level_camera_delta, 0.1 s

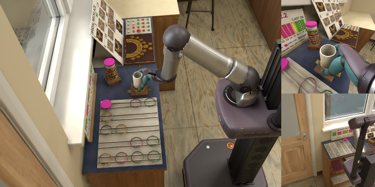R -92 1232 1049, -57 82 -9, -24 -7 97, 61, tips 16 7 125, 23 81 125, 6 85 125, -10 41 62, -21 40 56. Base. Camera 1297, -5 78 62, 100 6 0

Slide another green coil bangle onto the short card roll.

R500500500500500500502t499500500i500505500m500501500r500500502l500500502
